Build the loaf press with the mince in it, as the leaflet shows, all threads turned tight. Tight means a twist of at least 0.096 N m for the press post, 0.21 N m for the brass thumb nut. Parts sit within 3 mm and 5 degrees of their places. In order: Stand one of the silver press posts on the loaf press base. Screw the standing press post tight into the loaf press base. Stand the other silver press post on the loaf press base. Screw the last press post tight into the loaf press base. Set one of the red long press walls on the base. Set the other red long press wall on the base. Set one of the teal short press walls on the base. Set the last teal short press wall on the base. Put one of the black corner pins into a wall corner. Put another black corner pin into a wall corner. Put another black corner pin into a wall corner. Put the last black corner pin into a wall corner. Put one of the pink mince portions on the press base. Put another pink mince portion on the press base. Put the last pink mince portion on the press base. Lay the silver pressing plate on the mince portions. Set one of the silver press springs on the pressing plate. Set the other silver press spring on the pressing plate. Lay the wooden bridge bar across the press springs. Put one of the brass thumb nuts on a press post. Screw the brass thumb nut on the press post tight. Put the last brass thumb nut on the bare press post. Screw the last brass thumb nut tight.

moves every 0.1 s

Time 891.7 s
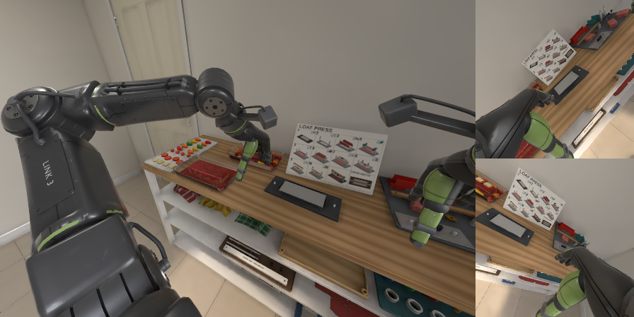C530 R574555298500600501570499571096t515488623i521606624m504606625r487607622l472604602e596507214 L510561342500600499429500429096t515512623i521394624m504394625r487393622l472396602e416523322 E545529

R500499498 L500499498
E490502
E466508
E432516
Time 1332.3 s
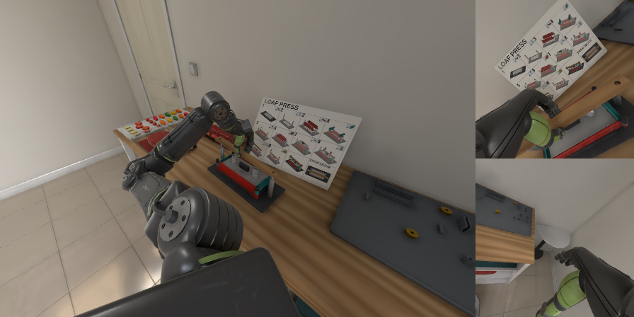C538 R585536184501600500594499533096t515488623i521606624m504606625r487607622l472604602e559533115 L504589375498600501428500430023t515473625i523435626m506435625r490457556l478458551e431585334 E571537

L505502504502500502500
L504503502e503501502
L503504501
L504503502
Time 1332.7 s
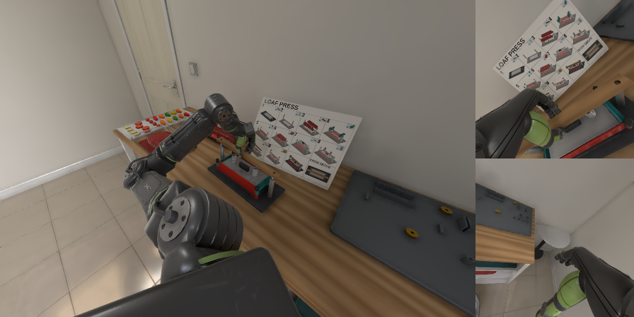C538 R585536184501600500594499533096t515488623i521606624m504606625r487607622l472604602e559533115 L505590376497600503428500430023t515473625i523435626m506435625r490457556l478458551e431585335 E571537

L504501502
L501500499
L498500496
L497499497
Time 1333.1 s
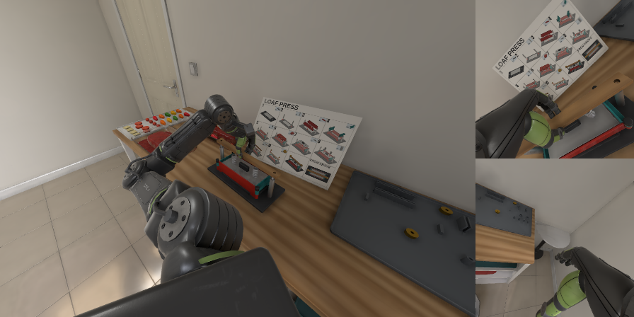C538 R585536184501600500594499533096t515488623i521606624m504606625r487607622l472604602e559533115 L505591376497600503428500430023t515473625i523435626m506435625r490457556l478458551e431585335 E571537

L498499500
L502500503
L505501504
L504501501
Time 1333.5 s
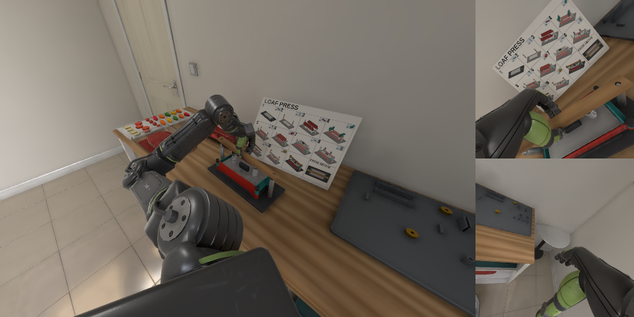C538 R585536184501600500594499533096t515488623i521606624m504606625r487607622l472604602e559533115 L505591377497600503428500430023t515473625i523435626m506435625r490457556l478458551e431585335 E571537

L501501498501500501500i499512496m500508497r500499500
hold
L501500498501500502500
hold
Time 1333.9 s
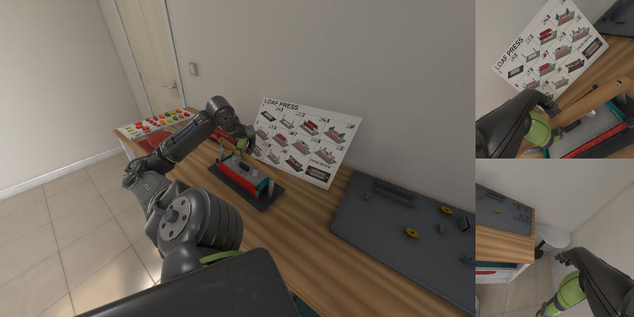C538 R585536184501600500594499533096t515488623i521606624m504606625r487607622l472604602e559533115 L505592377495600504428500430023t515473625i524436626m506435625r490457556l478458551e431585335 E571537

hold
hold
L502501499
L502503500501500499500
L501503500500501498500
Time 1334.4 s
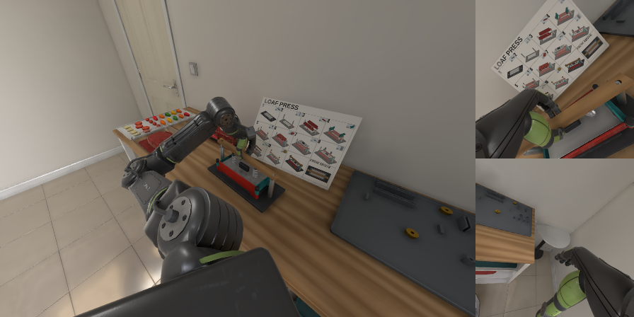C538 R585536184501600500594499533096t515488623i521606624m504606625r487607622l472604602e559533115 L505593377496600505429500430023t515473625i524436626m506435625r490457556l478458551e430585334 E571537

L501503499499500498500
L500502499
L500502499499499500500t503480495i499511497
L500501498499499500500
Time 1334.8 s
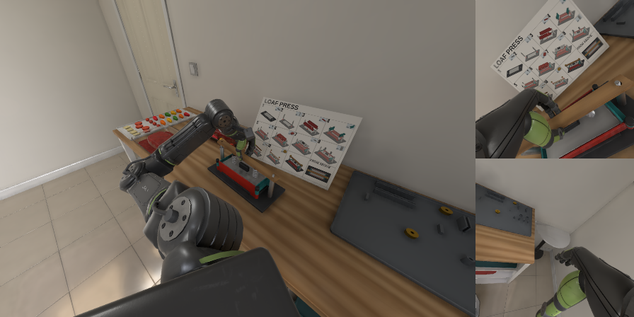C538 R585536184501600500594499533096t515488623i521606624m504606625r487607622l472604602e559533115 L505594377498600503429501430023t515473625i524436626m506435625r490457556l478458551e430586333 E571537

L500501498499499500500e501504499
L500501499499500499500
L502501500
L502501500
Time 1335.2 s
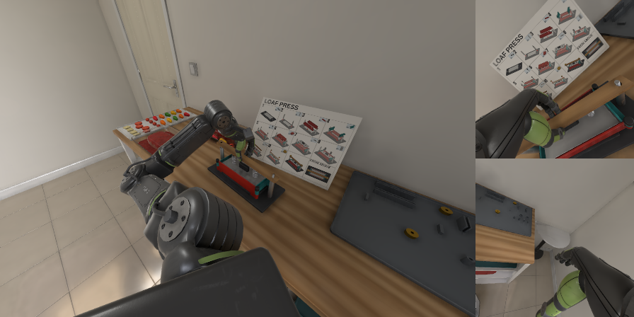C538 R585536184501600500594499533096t515488623i521606624m504606625r487607622l472604602e559533115 L505595377499600502429501429023t515473625i525436626m507435625r490457556l478458551e430587333 E571537

hold
hold
L502501500
L502503499
L501504499t504480494m499507498
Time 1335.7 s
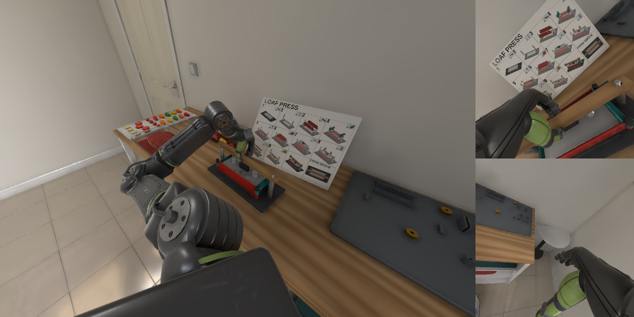C538 R585536184501600500594499533096t515488623i521606624m504606625r487607622l472604602e559533115 L505595377499600502429501429023t515473625i525436626m507435625r490457556l478458551e430587332 E571537

L501505499
L502504499
hold
hold
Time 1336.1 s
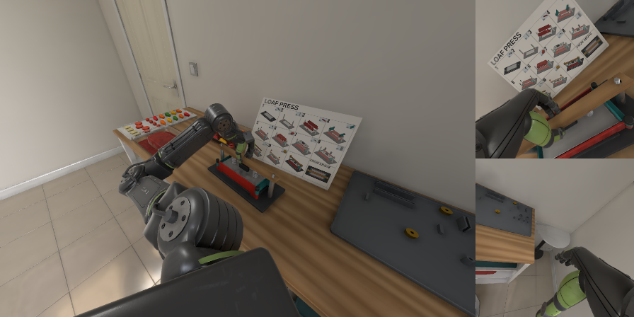C538 R585536184501600500594499533096t515488623i521606624m504606625r487607622l472604602e559533115 L505597377499600502429501429023t516473625i525436626m506435625r490457556l478458551e429587332 E571537

hold
L502499500
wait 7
Lt502486496i498508497m500505498
Lt501496499i499502499m500502499
Lt500501500i500499500m500499500
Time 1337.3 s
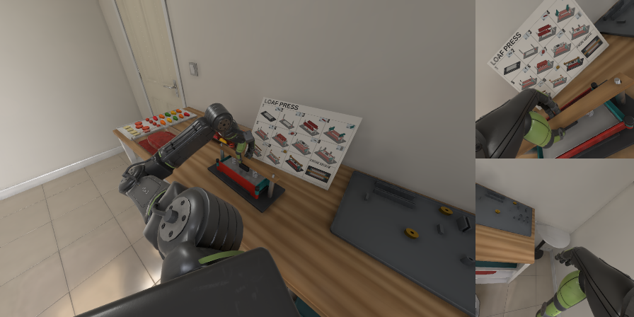C538 R585536184501600500594499533096t515488623i521606624m504606625r487607622l472604602e559533115 L505597377499600502429501429024t515474625i524435626m506435625r490457556l478458551e429587332 E571537

Lt500503500i501496500m500496500
Lt500504500i501493500m500494500
Lt500507500i500490500m500492500r500500503l500501501
Lt500504500i499494500m500495500r500502506l501502505
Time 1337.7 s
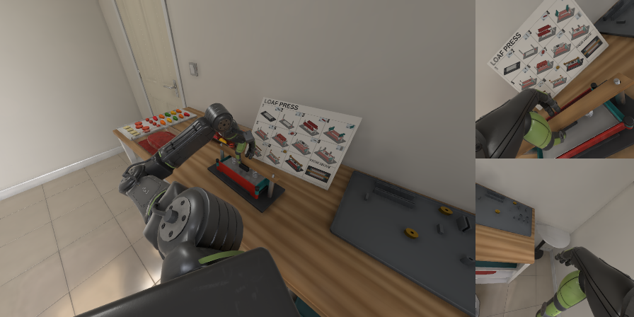C538 R585537184501600500594499533096t515488623i521606624m504606625r487607622l472604602e559533115 L505597377499600502429501429038t515480625i525427626m506427625r490457558l478459551e429587332 E571537

Li499498500r501504505l501501504
Lt500499500r500502505l501501506
Lr500499503
L501497500t500500499m500499500r500499503l500501504
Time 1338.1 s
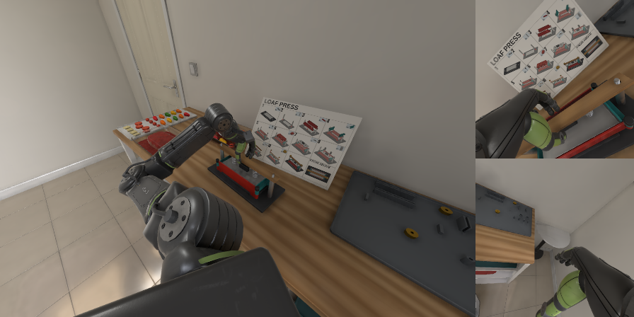C538 R585536184501600500594499533096t515488623i521606624m504606625r487607622l472604602e559533115 L505597377499600502429501429039t515480625i524426626m506426625r490459563l479460557e429587332 E571537

L501488499i500499500r500500502l500500502
L504480498
L515481493r500501501
L529487487
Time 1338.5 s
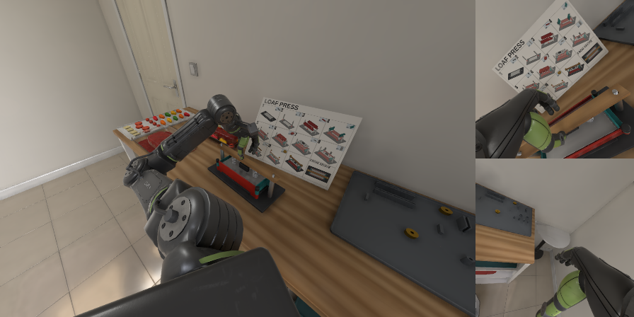C538 R585536184501600500594499533096t515488623i521606624m504606625r487607622l472604602e559533115 L509590375499600502429501429040t515481624i524425626m506425626r490460566l478461559e432584336 E571537

L542495480499500500500e520484525
L551501476499499499500e526480528
L555505474e529474529
L555507473e534469529
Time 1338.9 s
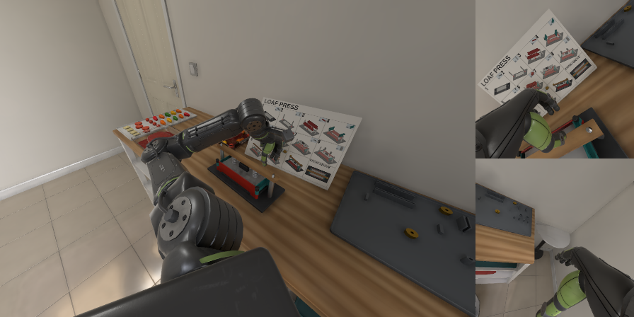C538 R585537184501600500594499533096t515488623i521606624m504606625r487607622l472604602e559533115 L530591364499600501430500429040t515481624i524425626m506425626r490460566l478461559e441575348 E571537

L556508473e542467529
L555508474500499499500
L554509474
L554510473499499499500
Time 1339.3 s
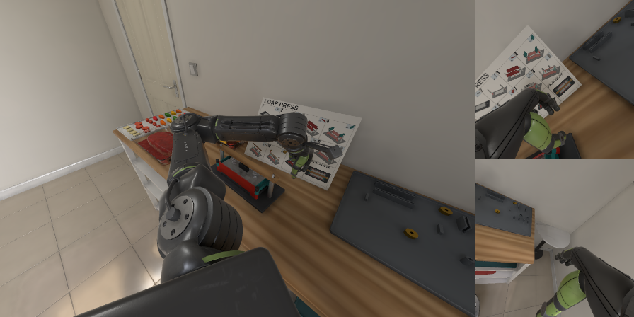C538 R585537184501600500594499533096t515488623i521606624m504606625r487607622l472604602e559533115 L554595353499600501431500428040t515481624i524425626m506425626r490460566l478461559e462560359 E571537

L554510473
L555510473500499499500
L554511473
L553511473
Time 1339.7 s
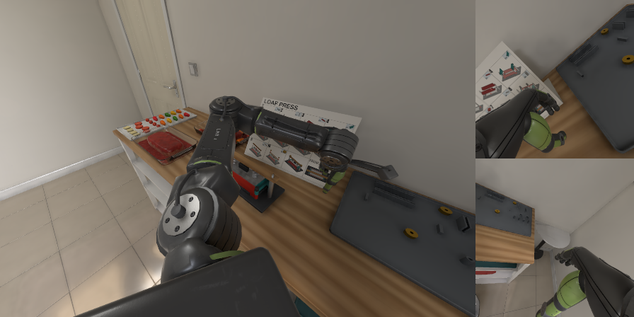C538 R585537184501600500594499533096t515488623i521606624m504606625r487607622l472604602e558533115 L574600343499600501432500427040t515481624i524425626m506425626r490460566l478461559e490548362 E571537

L553510474499499499500
L553510474e561491482
L553511474500499499500e559493477
L552511474
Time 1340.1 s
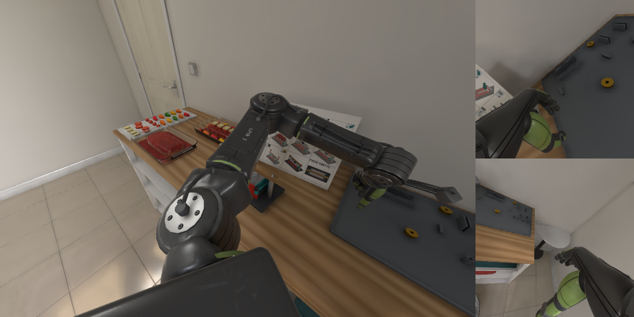C538 R585537184500600500594499533096t515488623i521606624m504606625r487607622l472604602e558533115 L601605331499600500433499426040t515481624i524425626m506425626r490460566l478461559e516543355 E571537

L552511474
L552510475500499499500
L550510476
L546510478e540509464
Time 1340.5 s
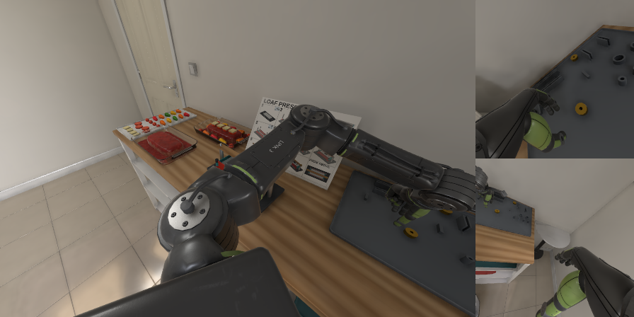C538 R585537184500600500594499533096t515488623i521606624m504606625r487607622l472604602e558533115 L620610321499600500434499425040t515481624i524425626m506425626r490460566l478461559e538547341 E571537

L538508482
L527505487
L513502494
hold
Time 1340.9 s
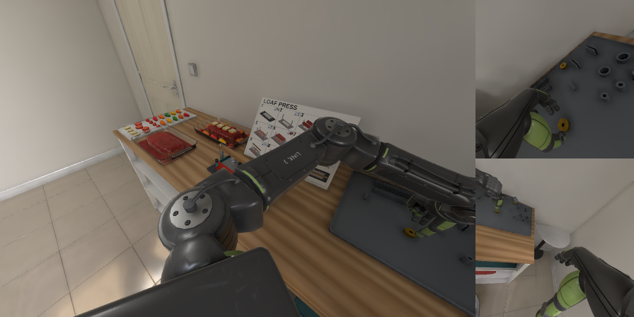C538 R584537184500600500594499533096t515488623i521606624m504606625r487607622l472604602e558533115 L633613315499600500434499425040t515481624i524425626m506425626r490460566l478461559e548550331 E571537

L499498502500499499500
hold
hold
hold
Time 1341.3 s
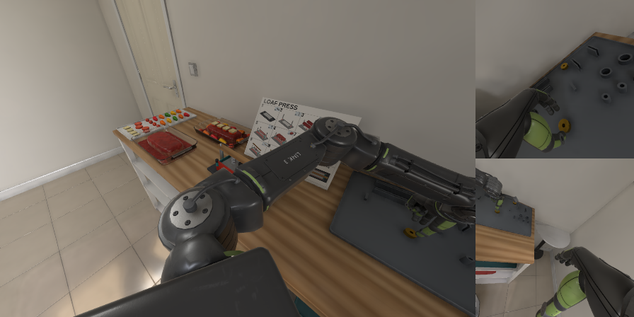C538 R584537184500600500594499533096t515488623i521606624m504606625r487607622l472604602e558533115 L633613315500600499435499424040t515481624i524425626m506425626r490460566l478461559e548550330 E571537

hold
L497498501
L496498502
hold
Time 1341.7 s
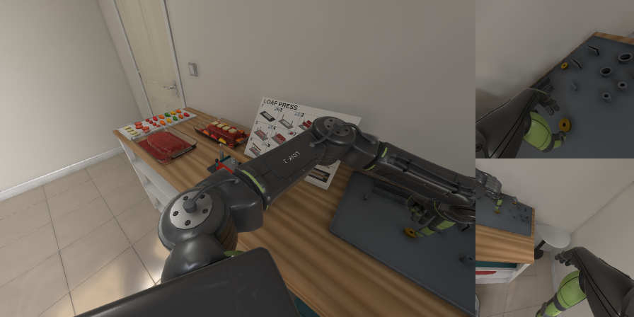C538 R584537184500600500594499533096t515488623i521606624m504606625r487607622l472604602e558533115 L633613315500600500434499424040t515481624i524425626m506425626r490460566l478461559e548550331 E571537

hold
hold
L498508500
L496517500t500496501i500506500m500505500
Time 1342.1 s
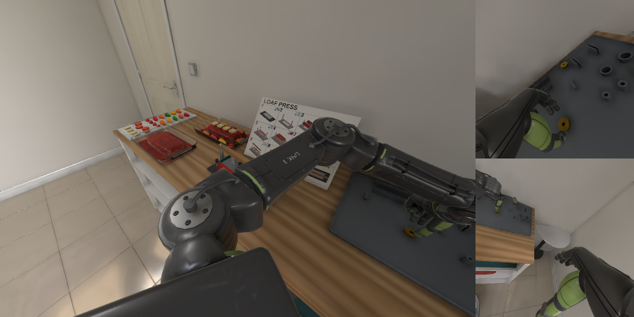C538 R584537184500600500594499533096t515488623i521606624m504606625r487607622l472604602e558533115 L632615315500600500434500424040t515481624i524425626m506426626r490460566l478461559e548551331 E571537

L496521500
L498517501500500499500t500496500i500506500m500505500
L499509501t500494500i500506500m500505500
Lt500494500i500506500m500505500
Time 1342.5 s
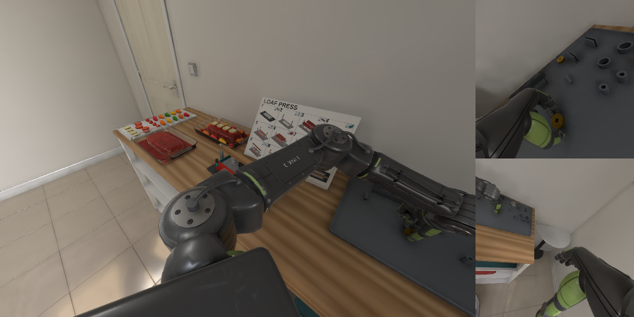C538 R584537184500600500594500533096t515488623i521606624m504606625r487607622l472604602e558533115 L632621315500600500435500424027t515475625i524433626m506433626r490460566l478461559e548555331 E571537

Li500507500m500506500
Lt500500499i500502500m500506500
Li499501499m500506499
Lt501492499i499505499m500501499
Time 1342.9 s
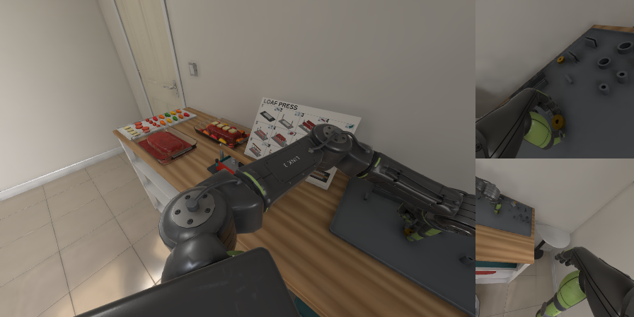C538 R584537184500600500594499533096t515488623i521606624m504606625r487607622l472604602e558533115 L632621315500600500435500424025t515476624i524436626m506438626r490460566l478461559e548555331 E571537

L499498501t501486497i499507498m500501498r500500498l501500498
L499490501t500488498i499506499r500500497
L497481503500499500500t501489497m500503498r500500497l501500497e498488501
L490473511500496500500t501490498i499507498m500504499r500500497e491482508
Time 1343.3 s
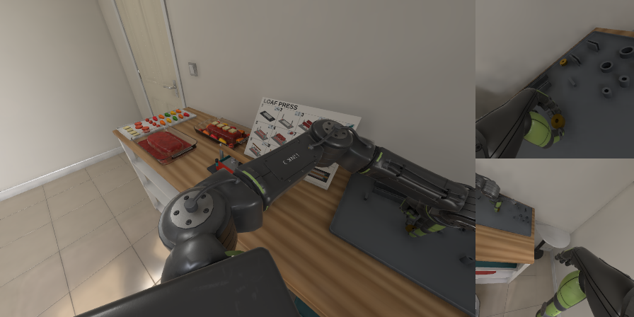C538 R584537184500600500594500533096t515488623i521606624m504606625r487607622l472604602e558533115 L631616316500600500435500424023t515473624i524435626m506436625r490460563l479461557e548552332 E571537

L481470521500493500500t501489498r500500497l500500498e485481515
L472469533500489500500t501488498i499508498m500505499r500500497l500500498
L466472541500486500500t502486497i498508498m500505498r500500497l500500498
L464474544500485500500r500499497l500499498
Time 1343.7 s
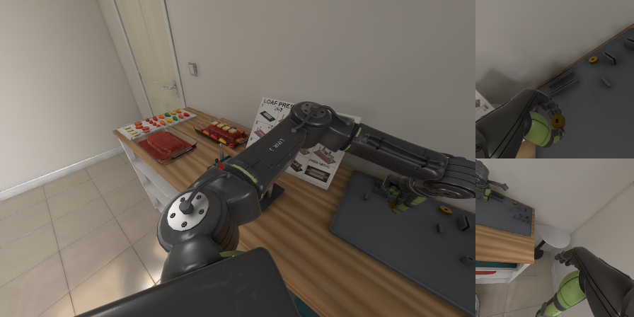C538 R584537184500600500594499533096t515488623i521606624m504606625r487607622l472604602e558533115 L621605329501600500447501415022t514473625i524436626m506436625r490460560l479460555e538545341 E571537

L463475544500485501500l500499498e470488522
L463476544500485501500i499509497r500499498l500499498e469488520
L463477544500484500500e468491519
L463478545500484500500e469494517
